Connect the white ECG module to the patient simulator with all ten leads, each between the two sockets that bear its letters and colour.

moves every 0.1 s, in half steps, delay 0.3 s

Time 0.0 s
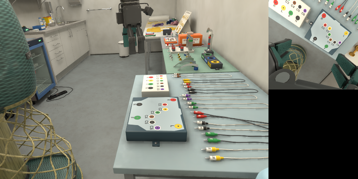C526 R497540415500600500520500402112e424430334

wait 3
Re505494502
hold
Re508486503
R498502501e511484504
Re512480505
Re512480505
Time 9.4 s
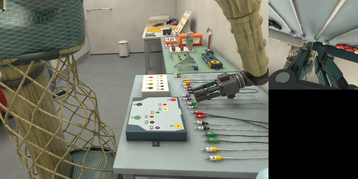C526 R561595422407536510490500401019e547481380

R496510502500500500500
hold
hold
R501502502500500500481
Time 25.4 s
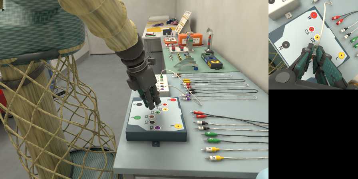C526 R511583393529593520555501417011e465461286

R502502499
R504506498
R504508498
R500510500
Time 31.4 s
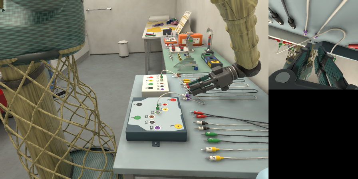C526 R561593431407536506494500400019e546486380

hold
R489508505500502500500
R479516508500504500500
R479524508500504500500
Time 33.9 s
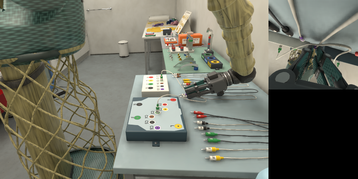C526 R556593433408539508491500400011e546479375

R491420495507498465500
R488424493510498466500e466408430
R484430486511498468500e456416424
R479440475513498467500e447428415
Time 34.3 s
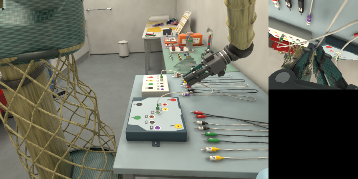C526 R554576433421561506496504400011e542455361

R475448463515498466500e438444406
R468462449515498468500
R462476436516498470500
R455486426517496471500
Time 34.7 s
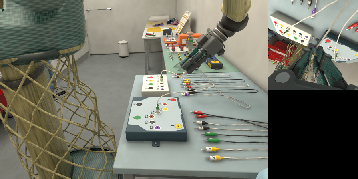C526 R551562428439578511499514401011e530439342

R452496421517494471500e389504379
R451500419515492472500e382522382
R453502423512492474500e382530396
R458504427508492476500e380536405
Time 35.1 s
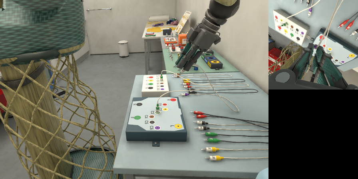C526 R542557414459589521506526404011e509436317

R462506436507492479500
R465504442504492480500
R468504444501492479500
R471504450497494481500
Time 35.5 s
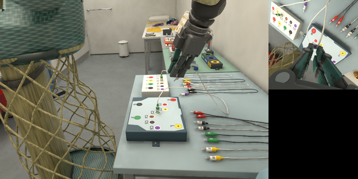C526 R532558397476593528518533407011e482445295

R471504454495494480500
R473504458493494481500
R472508456489496478500e381608476
R467516451487496473500e375592486
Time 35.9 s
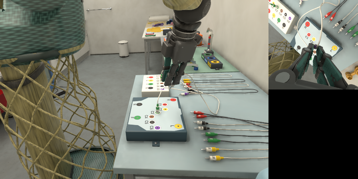C526 R525559385489595528528530409011e456461283

R463526451486496471500e371574492
R459538458485496469500e376564501
R462552468485496469500e387554506
R465566484489496474500
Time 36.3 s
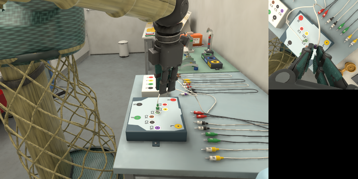C526 R518562375506598521536518408011e429482280

R472570498497496479500
R478562504500498487500
R484544503502498490500
R490526503
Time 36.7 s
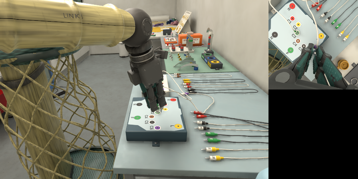C526 R510574370526596514541502409011e410491282

R495514503501500497500
hold
hold
hold
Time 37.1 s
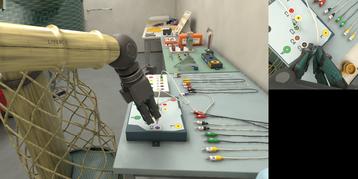C526 R507582370532594515542500409011e406493283

hold
hold
hold
hold
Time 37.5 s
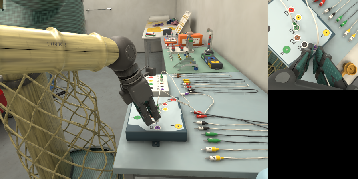C526 R507583370532594515542500409011e406493283

hold
hold
hold
R500500500
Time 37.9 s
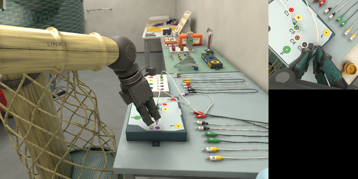C526 R507583370532594515542500409011e406493283

R499504498e495506503
R501506497
R503508496
R501510497
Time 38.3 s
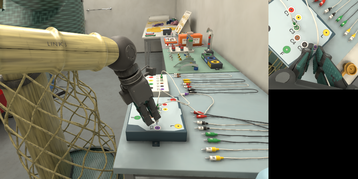C526 R507583370532594515542500409011e406493283

R500510500
R498510501
R498510501
R500510500
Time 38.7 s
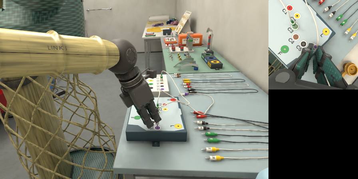C526 R507585369532594515542500409011e406494283

R500512500
R500514500
R499516498
R497518499
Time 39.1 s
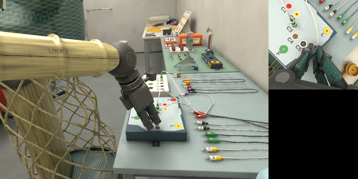C526 R507587369533593515542500409011e407494283

R497520499
R499522498
R499522498
R499522498
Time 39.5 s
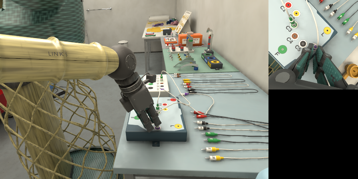C526 R507588369534593515542500409011e406494283

R499520498
R500500500500500500500
R499500498499500503500
hold
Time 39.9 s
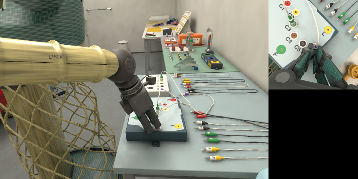C526 R507590369534593516542500409011e407494283

hold
hold
hold
R499500498498500501510
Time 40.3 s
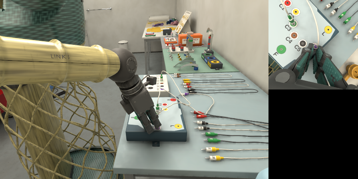C526 R508590369533593516542501409011e408494283

hold
R498500501498502501500
hold
R498498501
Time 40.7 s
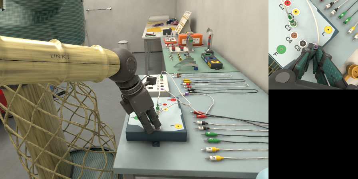C526 R508590369533593515542500409020e408494283

R500486500498500505500
R503466501497498508500
R507442501495498512500
R509424500491498518500
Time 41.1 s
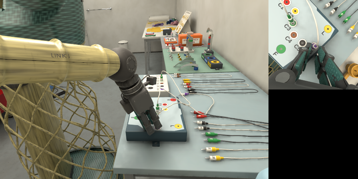C526 R507589369532594514541500409021e409493282

R514410506488498521500
R519410515487496524500e594454492
R522436522489496523500e612448496
R523466529489498519500e628430502
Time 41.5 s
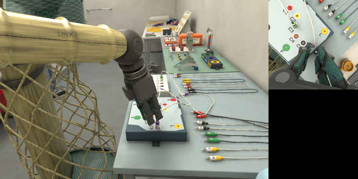C526 R509576369522597510542500409021e418486280

R524480531490498516500
R523482533492498515500
R521488534492498515500e631398531
R522496536493500512500
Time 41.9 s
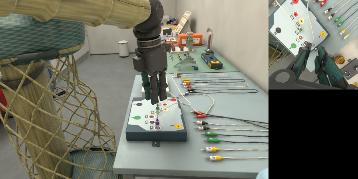C526 R513564374507600503544499410021e444471281

R525500537493500512500
R523502538494498514500
R524500540494498514500
R527500545492498515500
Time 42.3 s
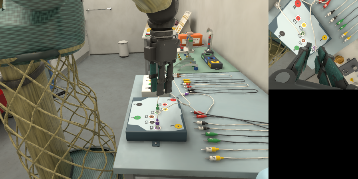C526 R518562381496600497545499411021e472451290

R533502553490498516500
R537504557489498519500
R541504565488498521500e610480602
R544504572486498522500e608492612
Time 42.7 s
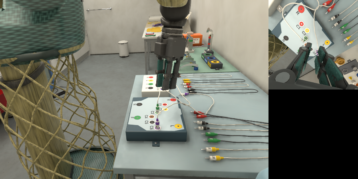C526 R524563391485598490547499412021e498439307

R548506579486496525500e607500623
R552506584486496527500e599508629
R554506587485496528500e590518634
R554508587485498528500e579532628
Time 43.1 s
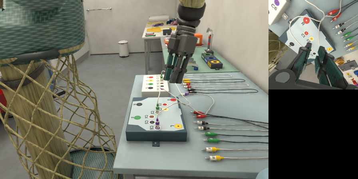C526 R534564405469593480549498413021e522436332

R553510585485498528500e568540629
R552510584485496528500e558548627
R550518583485496528500
R547528577483496529500
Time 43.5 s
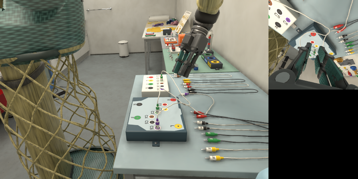C526 R546566424450581469551499414021e540442361

R537546562481496529500
R527560549481496529500
R515572531482496527500e509604600
R504578513485496523500e501592593
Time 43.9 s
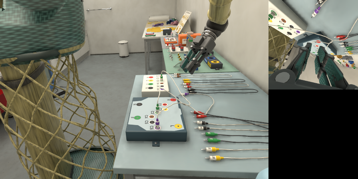C526 R557571442435563458554500416021e550457390

R499572503486496518500e496566591
R499556498489496514500e493550577
R499538498493498508500e494536552
R498524496496498504500e494522525
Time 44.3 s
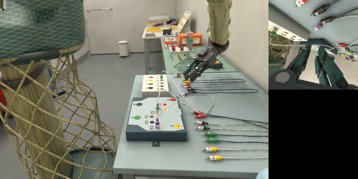C526 R559586448425543450556501417021e551477412

hold
hold
R500500500
hold
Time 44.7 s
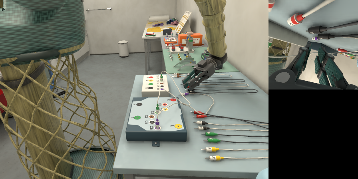C526 R559594448423535447557501418021e549483420

hold
R493504495
R482512491
R481522489
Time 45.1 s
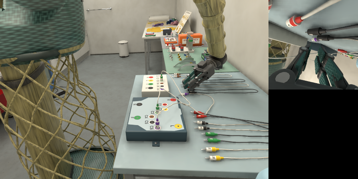C526 R559594448423536447557501418021e549483420

R485528492
R492524497
R497512499
R500504500
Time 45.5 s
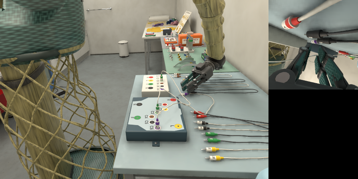C526 R556597446423536447557501418021e549485419

hold
hold
R500502500500500500479
hold
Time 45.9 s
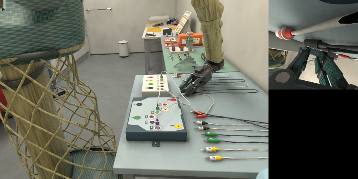C526 R556600446423535447557500418021e549486419

hold
hold
hold
hold
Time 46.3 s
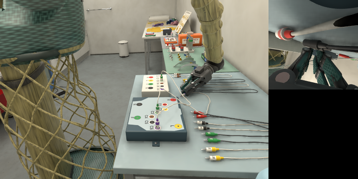C526 R556600446423535447557500418011e549486419

hold
hold
R514494502
R529482504501500497500
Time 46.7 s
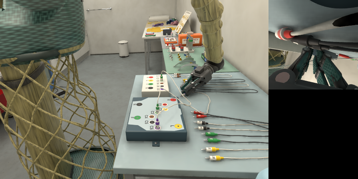C526 R556600446423535447557500418011e549486419

R538462504504502494500e505472488
R536444505505504488500e507446470
R520430499510510479500
R502422495514514473500
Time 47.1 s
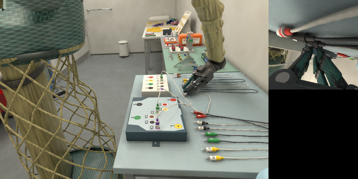C526 R560597446423537447557500418011e549484419

R493420495516516470500
R489420496515514468500e493380414
R486424498515514468500e485388416
R481428498514514469500e477394418
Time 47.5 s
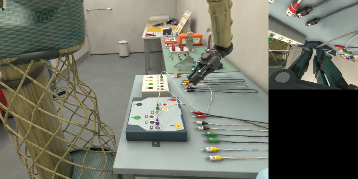C526 R563582446427553456550498414011e551460405

R471438496514514469500
R462448496514514469500
R451458495511514468500
R440468496509514469500e464422444
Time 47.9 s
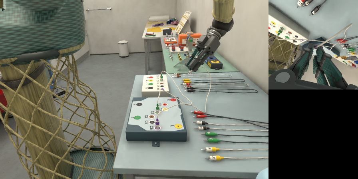C526 R560566445440574470541496409011e547437388

R428482498509514469500e464430453
R420492500508516467500e465432470
R417502499506516468500e470430497
R419510498506514466500e476428528
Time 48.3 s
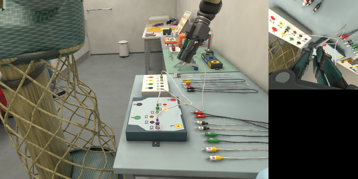C526 R548558444458589482530495405011e539419376

R431518500504514467500e483434560
R445526502504514467500e490442592
R462532501503512470500e496460605
R476532501503512474500e505488578
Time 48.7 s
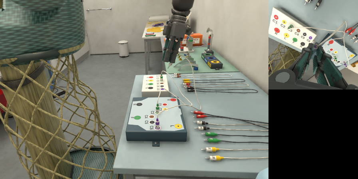C526 R530559444481598490517494402011e533404381

R483538502503512474500e523538511
R489546501504512471500e539586456
R496552502505512469500
R500552504505512469500
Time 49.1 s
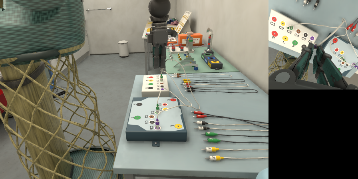C526 R522566445501600493507493400011e535402395

R499548507505512469500
R499538507503510474500
R501528502501508479500
R503518501500506487500
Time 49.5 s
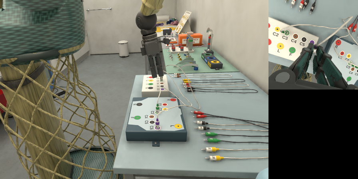C526 R521577445522597495497496400011e543425388

R501512502
R500504500499500498500
R500500500499500498500
hold
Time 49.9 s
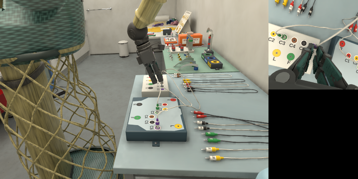C526 R521583446534594494491497400011e546435388

hold
hold
R503504501
R503508501
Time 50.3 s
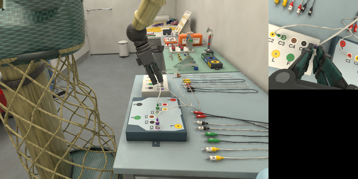C526 R521583446535594494491497400011e546435389

R500510500
R500510500
R500512500
R498512501
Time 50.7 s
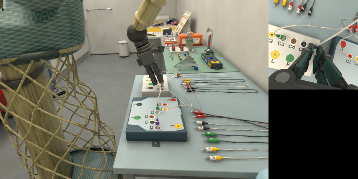C526 R521584446535594494491497400011e547437389

R498510501
R499512498
R499512498
R499516498
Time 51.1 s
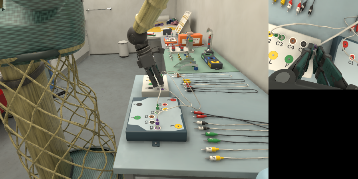C526 R521587446535593494491497400011e547439389

R499516498
R499518498
R499522498e504512507
R501524497
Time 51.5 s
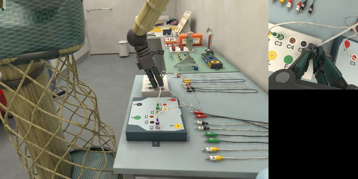C526 R521588446536593494491497400011e548441389

R502524499
R502522499
R502500499500500500500
hold
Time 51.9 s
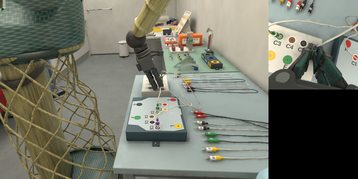C526 R521590446537593494491497400011e548443390

R502500499498500501500
hold
hold
hold
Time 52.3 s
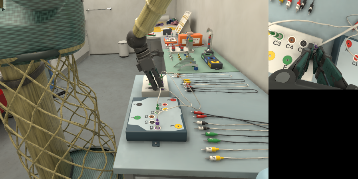C526 R521590446536593494491498400011e548442390

R500500500499500503510
R500500500499500503508
hold
R500502500
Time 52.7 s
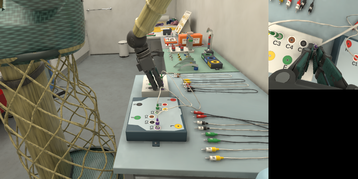C526 R521590446536593494491497400011e548442390

hold
hold
R500488500504500498500
R500478500505500497500
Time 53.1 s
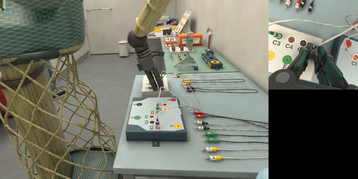C526 R521590446534594494491497400019e548442390

R500478500504500500500
R498486501503500501500
hold
hold
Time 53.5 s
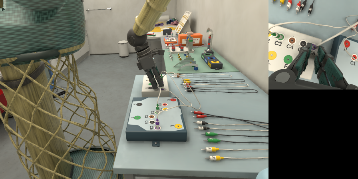C526 R521587445535593496491500400019e547439386

hold
hold
R498500501500500500481
hold
